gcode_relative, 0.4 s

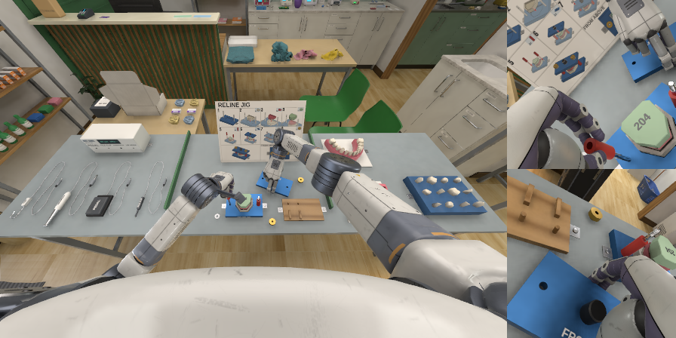R 544 -101 15, 0 0 -100, -92 39 0, 83, tips 15 -2 125, 24 96 126, 6 96 125, -10 40 63, -21 40 56. L 429 100 127, 0 1 -100, -97 24 1, 8, tips 14 -34 124, 23 -56 125, 5 -58 125, -10 -43 56, -22 -42 51. Base. Head 0 54. Camera 123 1 713, 58 0 -81, 0 -100 0

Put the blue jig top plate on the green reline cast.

T1 G91 G1 X0.4 Y0.2 Z0.7 A0.0 B0.0 C0.0 S66.7
T1 M100 (thumb) 1.1 22.0 -5.2
T1 M100 (index) -0.7 -10.9 -1.3
T1 M100 (middle) 0.0 -10.8 -2.8
T1 M100 (ring) 0.1 -0.1 -3.8
T1 M100 (little) 0.2 0.6 -2.9
T2 G91 G1 X-0.3 Y0.1 Z-14.9 A0.0 B0.0 C0.0 S0.0
T2 M100 (thumb) 3.7 -17.0 -10.8
T2 M100 (index) -1.4 9.1 -4.7
T2 M100 (middle) 0.0 9.7 -5.8
